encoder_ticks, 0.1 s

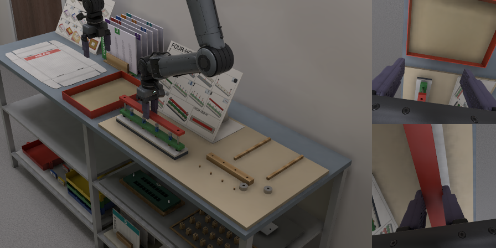R joints -2 34 -90 105 5 -72 -5, 32 -74 127, 0 0 -100, -100 -1 0, 30. L joints -44 78 -43 139 -4 -57 -5, 40 291 266, 0 0 -100, 100 0 0, 94. Torso joints 735. Base. Camera -1023 -1422 1145, 58 62 -53, 74 -67 2
2031,2430,1019,3247,2108,1234,1990,30,1548,2938,1556,3625,2005,1400,1986,94,735,0,0,2048

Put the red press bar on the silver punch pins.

2012,2425,1050,3245,2084,1225,1987,0,1548,2939,1556,3625,2006,1401,1986,94,735,0,0,2048
